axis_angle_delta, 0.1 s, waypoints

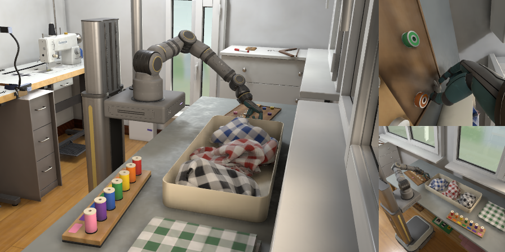R 513 134 21, -3 -49 -87, 100 -6 0, 17, tips 13 19 104, 13 60 105, 5 36 62. Base. Camera 723 -1545 580, -28 91 -32, 95 30 2

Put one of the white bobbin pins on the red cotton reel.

position: 0.1 0.0 0.0; rotation: 0.92 0.04 0.38 0.5; gripper: 1.2; thumb: 0.0 0.5 0.0; index: 0.0 -0.4 0.0; middle: -0.1 0.0 0.0
base: 0.0 0.0 0.0
